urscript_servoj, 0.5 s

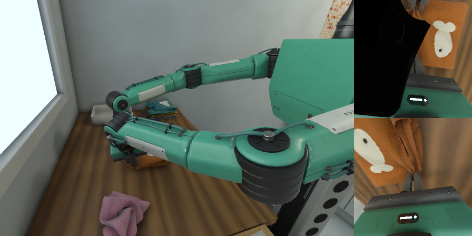R joints 77 11 -89 45 83 -90 -68, 734 -141 801, -17 -10 -98, 96 20 -19, 7. L joints 73 10 -87 54 98 -70 -41, 705 -20 800, -11 -38 -92, -97 -14 17, 6. Torso joints 611. Base. Camera 643 503 1227, -15 -90 -41, -99 13 8
servoj([1.3356, 0.1988, -1.5603, 0.7865, 1.4440, -1.5774, -1.1816]) # right
rq_move(239) # right
servoj([1.2800, 0.1768, -1.5131, 0.9439, 1.7074, -1.2275, -0.7114]) # left
rq_move(242) # left
set_torso([0.611])
set_base([0.000, 0.000, 0.0000])

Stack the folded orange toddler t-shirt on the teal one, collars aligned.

servoj([1.3426, 0.2232, -1.5532, 0.8367, 1.4433, -1.5833, -1.1578]) # right
rq_move(246) # right
servoj([1.2902, 0.1912, -1.5143, 0.9819, 1.6958, -1.2269, -0.6755]) # left
rq_move(255) # left
set_base([0.000, 0.000, 0.0004])
